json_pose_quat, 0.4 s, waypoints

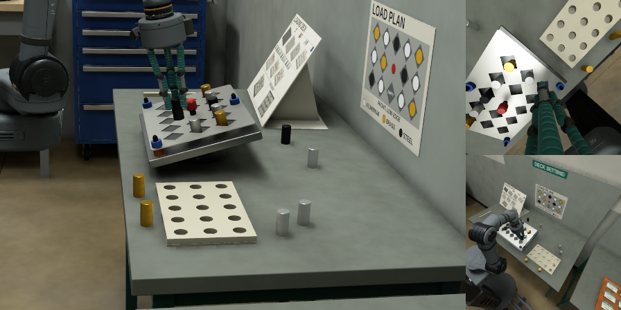R 420 -72 998, 20 -2 -98, -13 -99 -1, 24. Base. Camera 224 -1792 1483, 18 93 -33, 98 -18 5
{"arm": {"position": [0.420, -0.072, 0.998], "rotation": [0.001, 0.993, -0.063, 0.100], "gripper": 0.024}, "base": [0.000, 0.000, 0.000]}

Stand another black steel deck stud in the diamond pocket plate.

{"arm": {"position": [0.453, 0.002, 1.007], "rotation": [-0.003, 0.990, -0.060, 0.131], "gripper": 0.015}}
